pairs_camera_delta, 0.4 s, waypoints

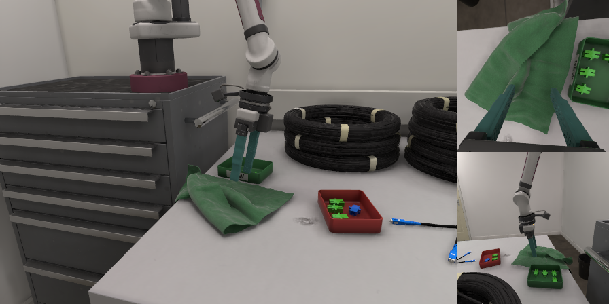R 29 42 704, -17 95 27, 42 -18 89, 61. Camera 1085, -3 -95 -32

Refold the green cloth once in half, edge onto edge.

position x=+49 y=+20 z=-51 rotation rx=+2.0 ry=+10.3 rz=-7.7 grip=+19
